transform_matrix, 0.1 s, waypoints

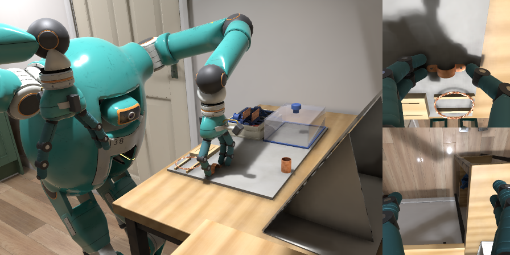R 311 -295 161, 0 0 -100, 0 100 0, 126, tips 0 -75 146, 12 74 147, -12 74 147. L 453 21 25, 0 1 -100, -9 -100 -1, 56, tips 0 37 145, 12 -36 146, -12 -35 147. Base. Camera 878 -652 437, -56 75 -35, 82 57 -8
right matrix: -1.000 0.000 0.001 0.311 0.000 1.000 0.000 -0.295 -0.001 0.000 -1.000 0.161; gripper: 0.126; thumb: 0.000 -0.075 0.146; index: 0.012 0.074 0.147; middle: -0.012 0.074 0.147
left matrix: 0.996 -0.094 -0.003 0.453 -0.094 -0.995 0.013 0.021 -0.004 -0.013 -1.000 0.025; gripper: 0.056; thumb: 0.000 0.037 0.145; index: 0.012 -0.036 0.146; middle: -0.012 -0.035 0.147
base: 0.000 0.000 0.000

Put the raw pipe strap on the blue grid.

left matrix: 0.996 -0.094 -0.003 0.453 -0.094 -0.995 0.015 0.021 -0.004 -0.014 -1.000 0.024; gripper: 0.041; thumb: 0.000 0.026 0.145; index: 0.012 -0.025 0.146; middle: -0.012 -0.025 0.147
